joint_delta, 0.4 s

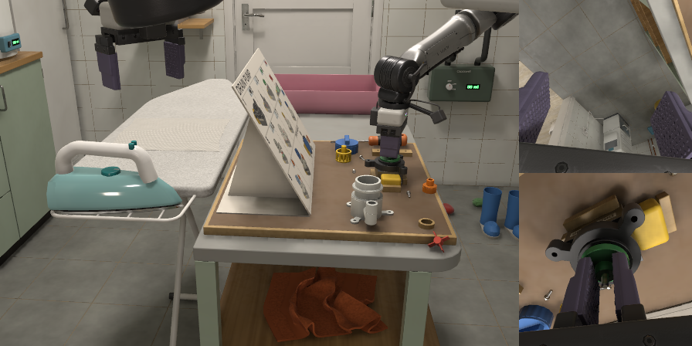R joints 54 35 -104 107 -132 69 -124, 355 -131 91, 1 1 -100, -47 88 0, 16. L joints -6 78 2 121 78 -93 30, 360 466 351, 0 0 -100, 0 -100 0, 94. Torso joints 598. Base. Camera -378 854 523, 72 -59 -38, -64 -77 -1

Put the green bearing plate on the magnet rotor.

R498497500491500496497484 L500500500499500500499500 B500500500
